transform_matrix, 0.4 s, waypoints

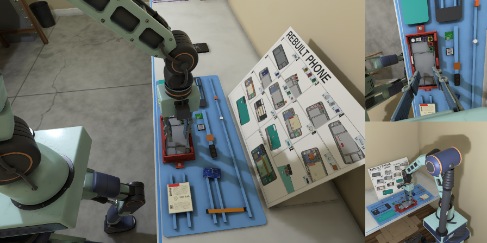R 380 117 55, -5 2 -100, 99 16 -5, 39. Camera 369 -263 578, 4 63 -78, 99 -11 -3
matrix: -0.154 0.987 -0.050 0.380 0.988 0.156 0.024 0.117 0.031 -0.046 -0.998 0.055; gripper: 0.039

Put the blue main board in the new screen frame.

matrix: -0.639 0.761 -0.115 0.414 0.760 0.647 0.058 0.069 0.118 -0.050 -0.992 0.061
